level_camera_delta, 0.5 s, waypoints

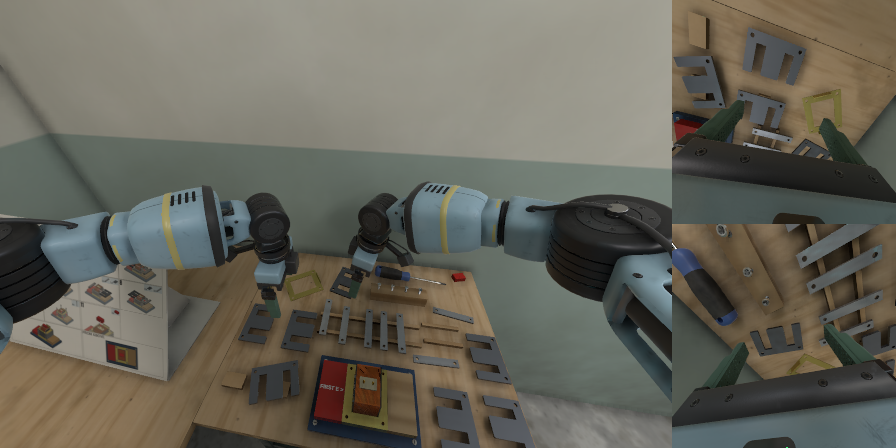R 64 492 409, -13 99 5, -38 0 -92, 106. L -124 461 341, 0 100 0, 7 0 100, 106. Head 0 38. Camera 565, 0 62 79, 100 0 0

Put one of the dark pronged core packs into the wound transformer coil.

R473521538501504503500 L497510502500510500500
